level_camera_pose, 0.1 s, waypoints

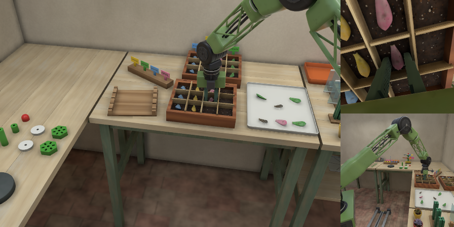R 175 796 1142, 6 100 -1, 99 -6 -14, 28. Base. Camera 831, 0 60 80, 100 -1 0
R544699536506600499599494486028 B500500500

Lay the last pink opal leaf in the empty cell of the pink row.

R544695536506600499599494485028
